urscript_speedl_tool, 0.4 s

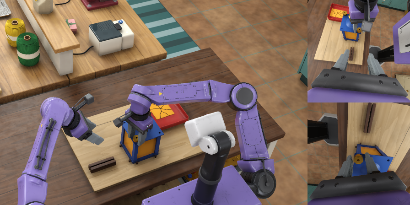R 84 1408 1194, 0 100 0, -72 0 69, 38. L -60 1305 1112, 57 77 28, 45 0 -89, 56. Camera 1566, 7 71 70, 99 -10 0

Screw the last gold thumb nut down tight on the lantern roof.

speedl(in_tool([-0.001, -0.001, 0.000, -0.01, 0.00, -2.07]), a=5) # right
rq_move(151) # right
speedl(in_tool([0.000, 0.000, 0.000, 0.00, 0.00, 0.00]), a=5) # left
rq_move(103) # left
